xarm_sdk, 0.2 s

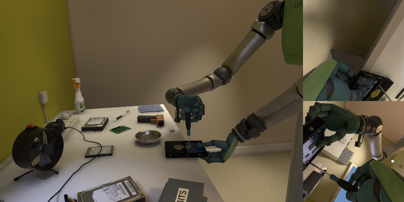R 578 -16 140, 59 80 -9, -81 59 2, 13, tips 14 30 126, 21 58 124, 4 58 124, -12 66 122, -27 70 109. L 527 -25 4, 84 -54 -6, -5 -18 98, 10, tips 16 -31 126, 22 -57 125, 5 -55 121, -13 -53 120, -28 -62 109. Camera 878 607 373, -25 -94 -24, -96 27 -4
right.set_servo_cartesian([577.8, -16.2, 140.0, 166.0, 84.9, -140.3])
right.set_gripper_position(113)
right.move_thumb(14.0, 30.4, 125.7)
right.move_index(21.4, 58.3, 124.5)
right.move_middle(3.6, 58.1, 123.6)
right.move_ring(-12.3, 65.7, 121.5)
right.move_little(-27.1, 69.6, 109.4)
left.set_servo_cartesian([527.2, -25.0, 4.1, 93.5, -10.1, 56.8])
left.set_gripper_position(89)
left.move_thumb(16.3, -31.0, 126.0)
left.move_index(22.1, -57.5, 124.5)
left.move_middle(4.6, -54.6, 121.1)
left.move_ring(-12.5, -53.0, 119.8)
left.move_little(-27.6, -62.0, 109.0)

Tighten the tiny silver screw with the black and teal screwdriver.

right.set_servo_cartesian([580.6, -14.6, 138.8, 166.7, 84.2, -126.6])
right.set_gripper_position(0)
right.move_thumb(16.7, 58.8, 115.5)
right.move_index(20.4, 45.7, 119.5)
right.move_middle(4.5, 46.7, 118.0)
right.move_ring(-12.3, 65.3, 122.3)
right.move_little(-27.0, 69.7, 109.4)
left.set_servo_cartesian([527.0, -24.6, 2.1, 93.6, -10.1, 56.8])
left.set_gripper_position(0)
left.move_thumb(17.2, -54.0, 118.9)
left.move_index(21.4, -51.7, 122.5)
left.move_middle(4.9, -48.4, 117.7)
left.move_ring(-11.5, -51.0, 120.8)
left.move_little(-27.3, -62.6, 108.9)
